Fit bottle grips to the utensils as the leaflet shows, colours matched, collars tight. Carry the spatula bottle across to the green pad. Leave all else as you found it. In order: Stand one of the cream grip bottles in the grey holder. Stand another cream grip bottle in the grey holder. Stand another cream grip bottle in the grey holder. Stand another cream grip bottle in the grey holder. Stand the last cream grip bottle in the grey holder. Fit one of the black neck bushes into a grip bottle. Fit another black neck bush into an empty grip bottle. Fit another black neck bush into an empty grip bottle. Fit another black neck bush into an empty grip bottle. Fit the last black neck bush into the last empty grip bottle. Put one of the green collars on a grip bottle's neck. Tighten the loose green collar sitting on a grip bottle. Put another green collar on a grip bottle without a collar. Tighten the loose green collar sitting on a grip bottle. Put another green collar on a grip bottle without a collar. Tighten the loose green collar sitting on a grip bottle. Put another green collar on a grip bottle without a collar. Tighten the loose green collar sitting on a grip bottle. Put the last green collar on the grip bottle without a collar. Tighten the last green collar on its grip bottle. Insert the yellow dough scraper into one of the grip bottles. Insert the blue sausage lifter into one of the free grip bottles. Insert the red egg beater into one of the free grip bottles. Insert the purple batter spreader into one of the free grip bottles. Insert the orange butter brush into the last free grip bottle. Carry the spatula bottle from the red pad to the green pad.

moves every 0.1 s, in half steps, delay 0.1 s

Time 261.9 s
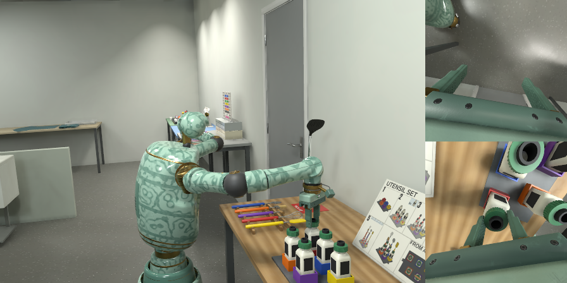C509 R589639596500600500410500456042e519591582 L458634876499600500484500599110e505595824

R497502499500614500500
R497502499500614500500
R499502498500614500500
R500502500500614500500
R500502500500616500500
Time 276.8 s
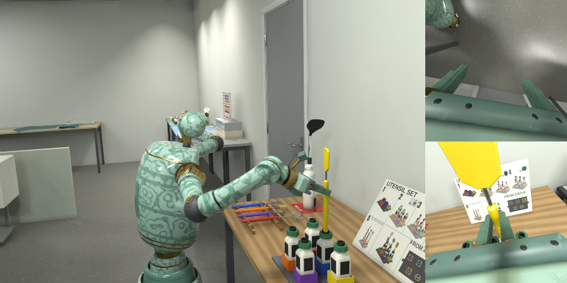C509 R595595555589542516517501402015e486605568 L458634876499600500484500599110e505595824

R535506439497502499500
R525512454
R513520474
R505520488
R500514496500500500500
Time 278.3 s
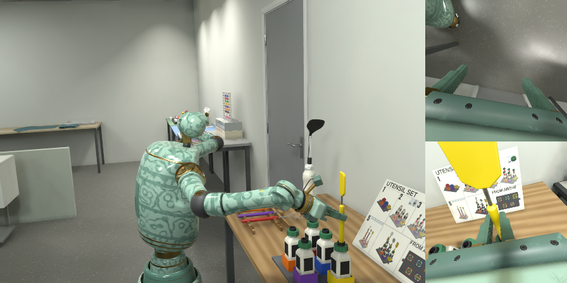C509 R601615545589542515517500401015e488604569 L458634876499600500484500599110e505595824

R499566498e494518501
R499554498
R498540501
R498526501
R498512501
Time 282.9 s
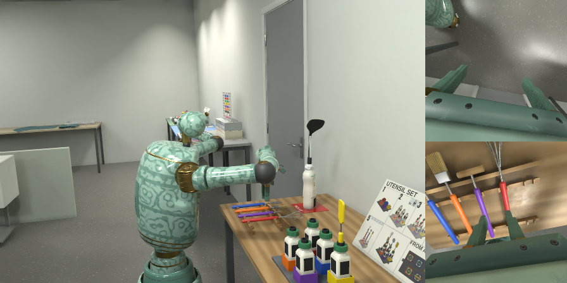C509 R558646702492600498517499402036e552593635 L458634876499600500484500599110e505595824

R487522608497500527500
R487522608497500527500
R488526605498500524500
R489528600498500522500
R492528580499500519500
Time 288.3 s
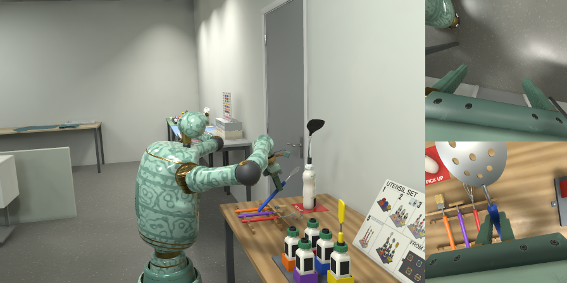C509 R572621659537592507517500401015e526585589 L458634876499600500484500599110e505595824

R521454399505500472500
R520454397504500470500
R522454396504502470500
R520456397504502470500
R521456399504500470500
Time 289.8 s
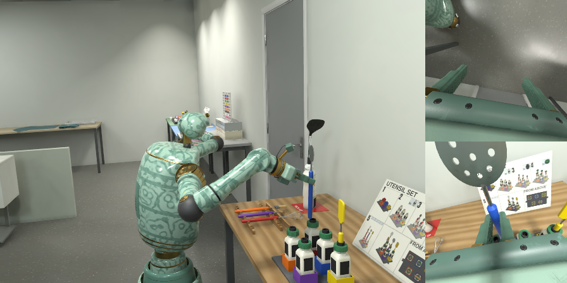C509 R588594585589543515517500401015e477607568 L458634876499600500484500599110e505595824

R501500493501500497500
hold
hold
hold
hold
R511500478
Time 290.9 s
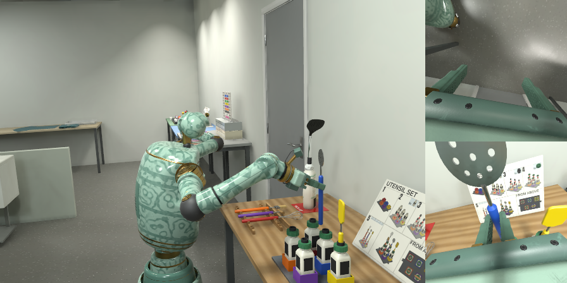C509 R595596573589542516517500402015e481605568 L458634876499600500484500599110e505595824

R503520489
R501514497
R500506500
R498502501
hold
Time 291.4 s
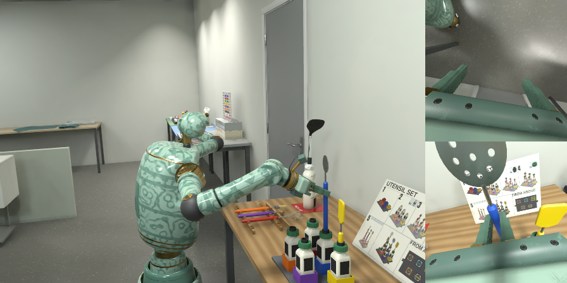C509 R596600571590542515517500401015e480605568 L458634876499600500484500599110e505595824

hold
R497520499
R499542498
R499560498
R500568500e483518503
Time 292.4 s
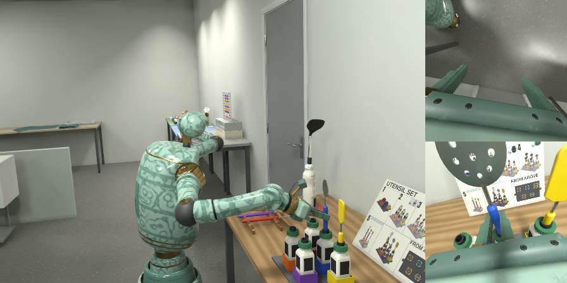C509 R596625570590542515517500401015e475610568 L458634876499600500484500599110e505595824

R500526500
R497512499
hold
hold
hold
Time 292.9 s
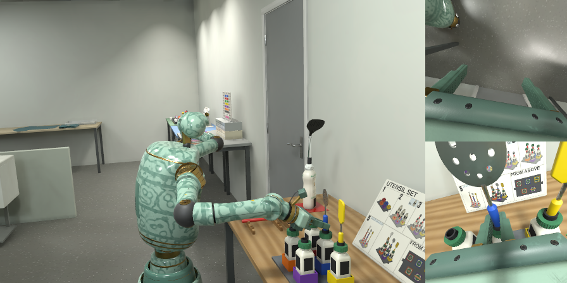C509 R595629570590542515517500401015e474610568 L458634876499600500484500599110e505595824

R500498500502500499521
hold
hold
hold
R485492497
R462478494
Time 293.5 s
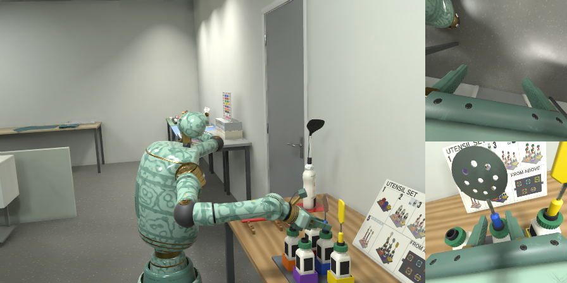C509 R595628570590541515517501401036e473611568 L458634876499600500484500599110e505595824

R442468495e453520506
R435466498498500501500
R438474516499498503500
R444484543498498505500
R453496572499500510500e463498507
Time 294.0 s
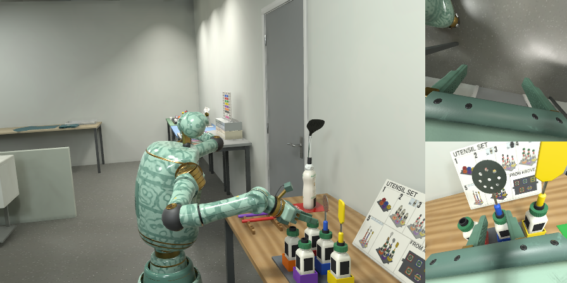C509 R581622572589543515517500401036e460614570 L458634876499600500484500599110e505595824

R462508597498500517500e480490505
R470518611497498523500e505480497
R478524616497498527500e527472492
R484526614495498532500e554468486
R485528609494500538500
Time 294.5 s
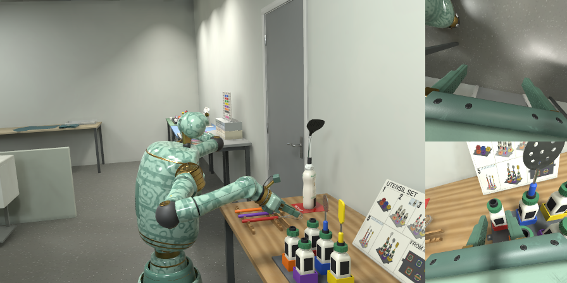C509 R572625598580558514517500401036e463609569 L458634876499600500484500599110e505595824

R489530603495500540500
R491530599495500540500
R490528597493498541500
R489526595493498541500
R491526594493500541500
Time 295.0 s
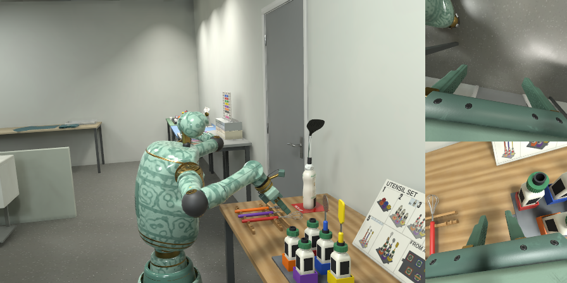C509 R569633624555583509517500401036e492599569 L458634876499600500484500599110e505595824

R493526593493500541500
R491526594495500540500
R490526593495500540500
R490528593495500540500e608484575
R490528593495498540500e599486582
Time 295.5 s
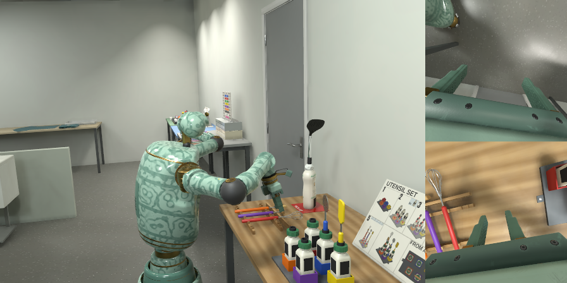C509 R567640648521598504517500401036e524595585 L458634876499600500484500599110e505595824

R490526593493500541500e589488590
R489524591495500540500e580500595
R488528589494500538500e570508596
R490532588494500538500
R494530584495500537500
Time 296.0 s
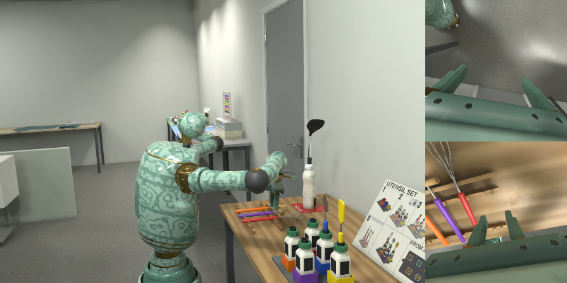C509 R564648672485599497517499401036e544595611 L458634876499600500484500599110e505595824

R492532576496500534500
R492532559497500527500
R495532540497500520500
R497522520498500513500
hold
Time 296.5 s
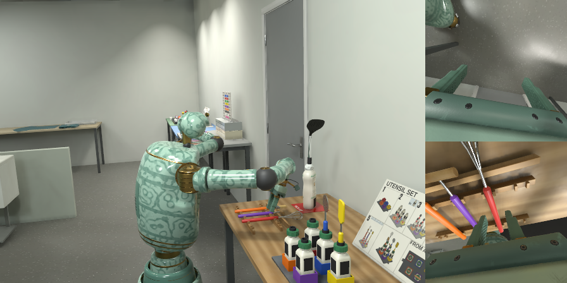C509 R563656688460591493517500401036e551600629 L458634876499600500484500599110e505595824

R498502501
R499500498502500499500
hold
R500508500
R500526500
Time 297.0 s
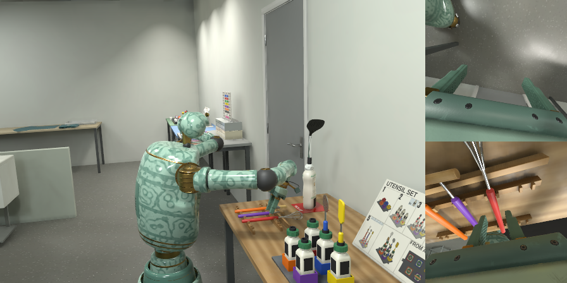C509 R563657689459591493517500401036e551601629 L458634876499600500484500599110e505595824

R502540499
R502544499
R500536500
R496524500
R497508499500500500464
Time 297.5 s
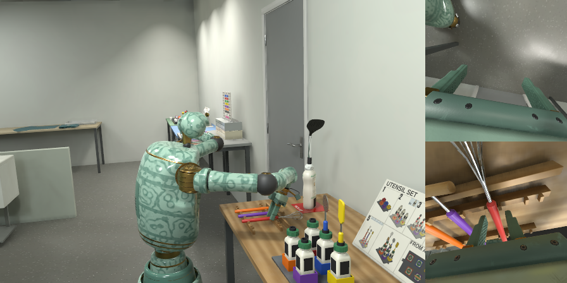C509 R563667689458591493517500401036e551606630 L458634876499600500484500599110e505595824

hold
R500496500
hold
hold
hold
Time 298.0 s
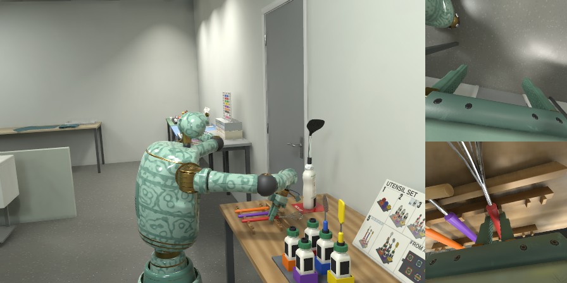C509 R563667689458591493517500401015e551606630 L458634876499600500484500599110e505595824

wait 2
R498476501
R498452497501500497500
R503434477502500492500
R508430457503500485500
R513432442504500475500
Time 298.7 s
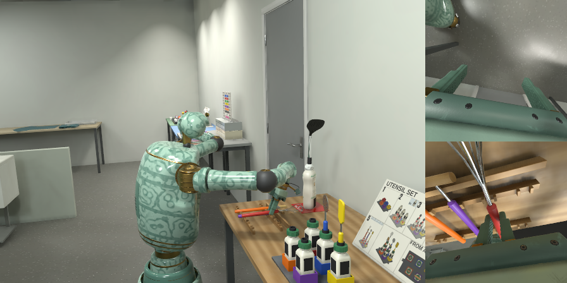C509 R564653683466594495517501401015e550599624 L458634876499600500484500599110e505595824

R515438437504498466500
R517444436505500463500
R517448436506500462500
R518448435506500462500
R518448435506500462500
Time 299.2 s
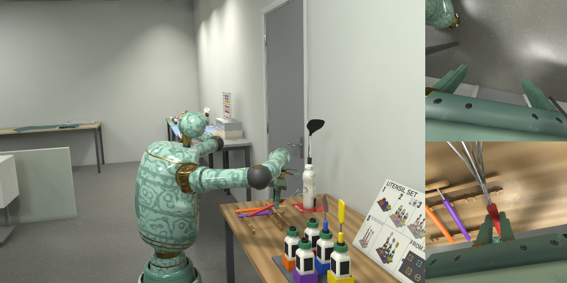C509 R569639666500600500517500401015e539591603 L458634876499600500484500599110e505595824

R518448435506500462500
R518448435505500460500
R518448433505500460500
R518448433506500462500
R518446433506500462500
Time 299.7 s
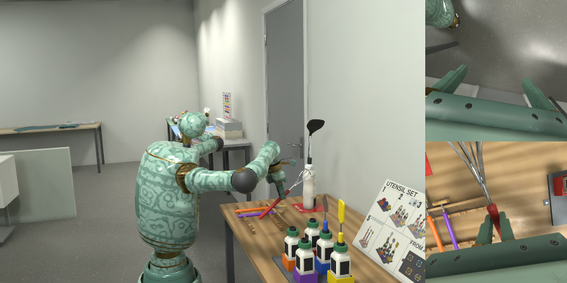C509 R574626649535594507517501402015e522590585 L458634876499600500484500599110e505595824

R518446433506500462500
R518444433505500460500
R515444432505502460500
R515446432506502462500
R516446434506500462500
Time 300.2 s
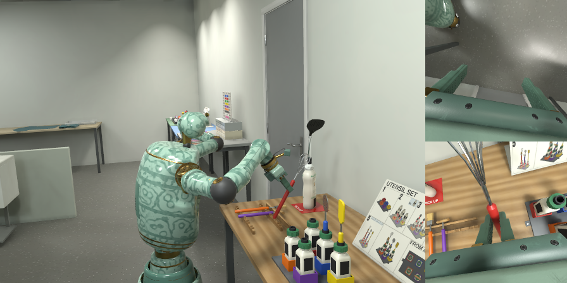C509 R578613633562577511517500401015e503595573 L458634876499600500484500599110e505595824

R517444431506500462500
R515442432508500461500
R513442433507500459500
R512446436506500462500
R510456448504500470500
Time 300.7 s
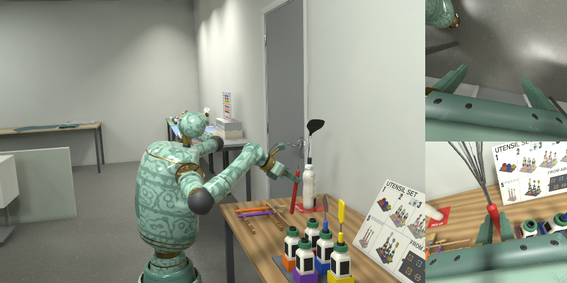C509 R583597614586549515517500402015e483601568 L458634876499600500484500599110e505595824

R507468464504500479500
R504484482502500487500
R501494493
hold
hold
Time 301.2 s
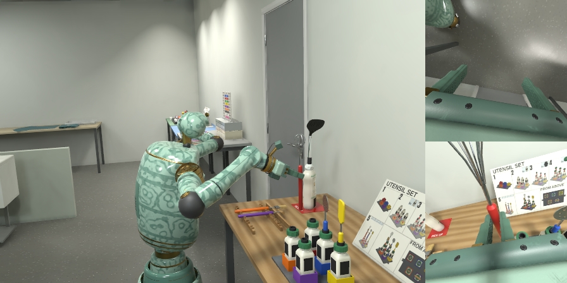C509 R584594611589542516518500402015e479603568 L458634876499600500484500599110e505595824

hold
hold
R498500501
R499500503
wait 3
R511502478
R523504455
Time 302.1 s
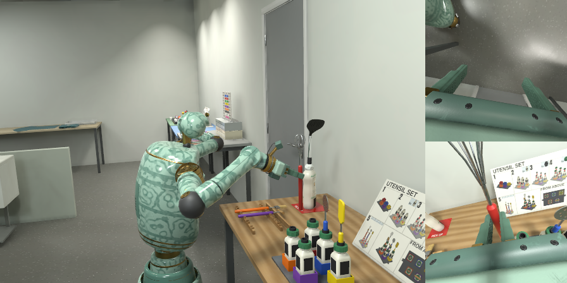C509 R584594610589542516518500402015e479603568 L458634876499600500484500599110e505595824

R530506440e503506498
R531508437
R522514453
R513522474
R504520491
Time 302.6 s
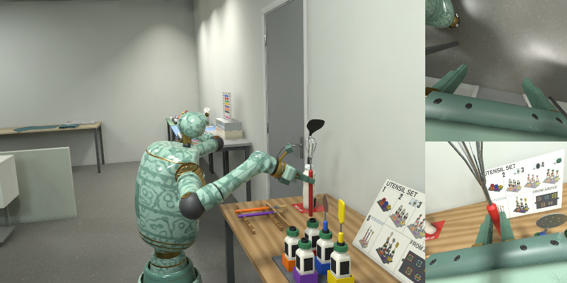C509 R591597597589542516518500402015e479604568 L458634876499600500484500599110e505595824

R501514497
R498508501
R498502501
hold
hold
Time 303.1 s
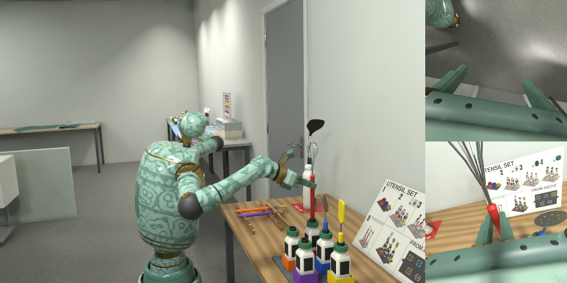C509 R591600597589542516518500402015e478604568 L458634876499600500484500599110e505595824

R499520498
R499542498
R499560498
R500568500
R498572501e486510499
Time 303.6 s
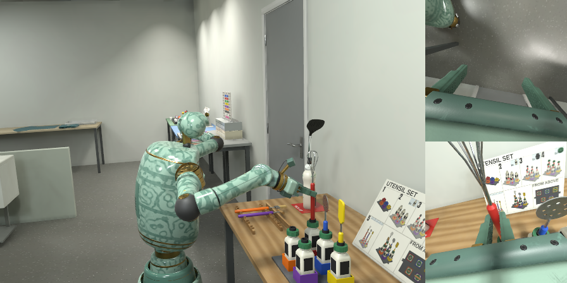C509 R592612597590542516518500402015e475605568 L458634876499600500484500599110e505595824

R498572501e488510500
R499564498e492510498
R499556498e495506498
R499540498e500502500
R498526501e502500499
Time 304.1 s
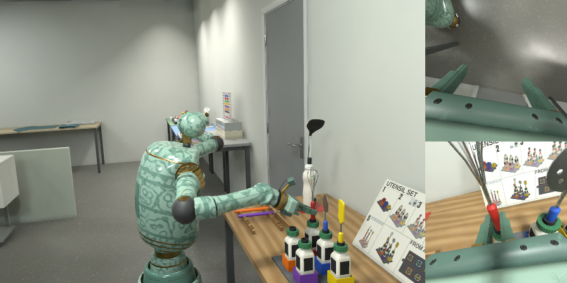C509 R592628596589542516518500402015e473607568 L458634876499600500484500599110e505595824

Re499502498
R498502501
hold
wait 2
R500500500500500500521
hold
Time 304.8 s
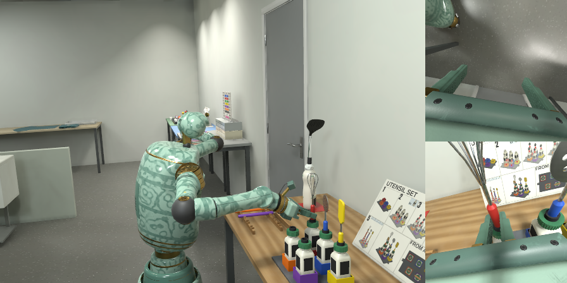C509 R591629597589542516518500402017e473607568 L458634876499600500484500599110e505595824

hold
hold
R495496498
R476486495
R455476493
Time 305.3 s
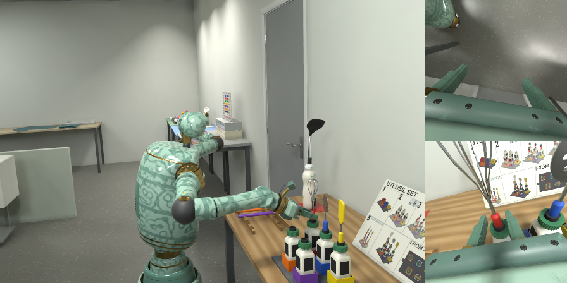C509 R591629596589542516518500402036e471608568 L458634876499600500484500599110e505595824

R443474493
R444480499
R455492518499498503500e463512507
R471506542498498505500
R489516570499500510500
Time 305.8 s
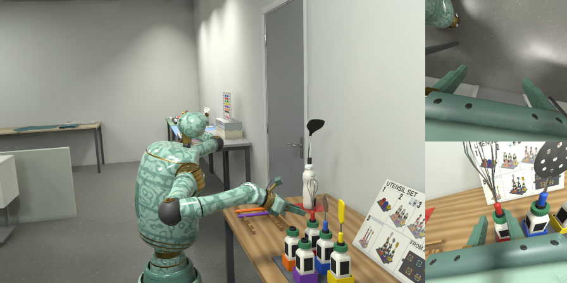C509 R577625599589543516518500402036e460610569 L458634876499600500484500599110e505595824

R504520594499500514500
R511524606497500520500
R514526607496500525500
R512526603494500531500
R511526602493500533500
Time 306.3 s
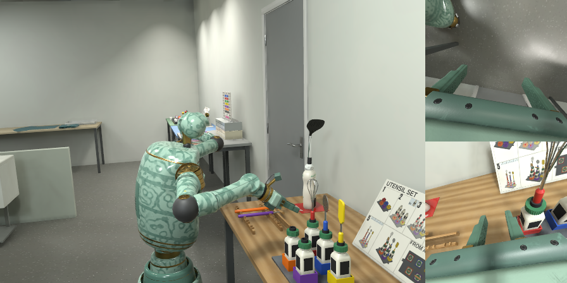C509 R579631622580558514518500402036e484603568 L458634876499600500484500599110e505595824

R508524596493500536500
R504522589494500538500e629462542
R498520583494500538500e616462552
R495518581494500538500e608462561
R491522583494500538500e599466566
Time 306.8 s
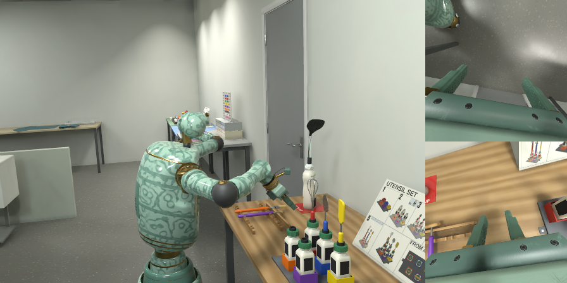C509 R580638648554583509517500402036e516594580 L458634876499600500484500599110e505595824

R491520583494500538500e591468573
R488518580494500538500e582476578
R483518580494500538500e574482580
R479520581495500537500e567484586
R479520581495500537500e558492584
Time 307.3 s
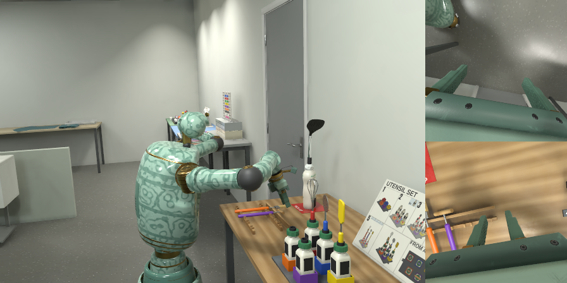C509 R577642668526596504517500401036e537588601 L458634876499600500484500599110e505595824

R473520579495500537500
R470520577494500538500
R469520575494500535500
R464522575494498535500
R461522574495500537500
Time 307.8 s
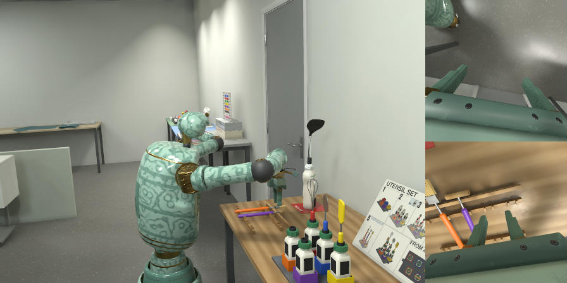C509 R570648688492600498517500401036e549589624 L458634876499600500484500599110e505595824

R462524572495500537500
R463526562495500532500
R468526550495500528500
R477524533496500521500
R484522520499500514500
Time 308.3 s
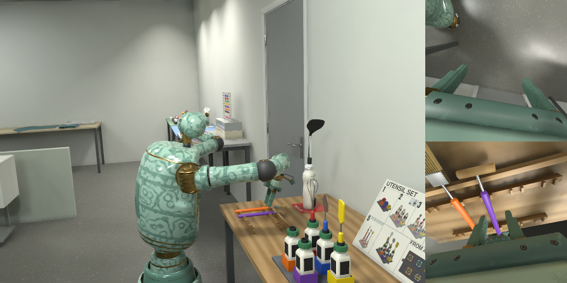C509 R561655705463593493517500401036e553595643 L458634876499600500484500599110e505595824

R491514509499500507500
hold
hold
hold
hold
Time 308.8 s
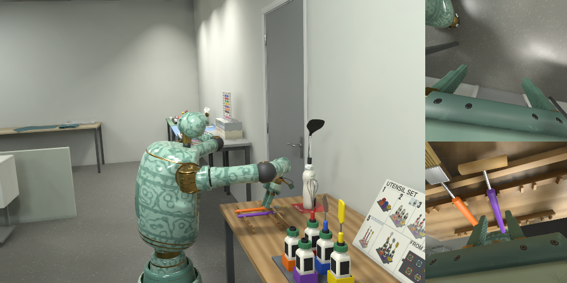C509 R560657706459591492517500401036e553597645 L458634876499600500484500599110e505595824

hold
R499498498
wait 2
R499500498
hold
R499502498
R500516500
R502534499
R502544499
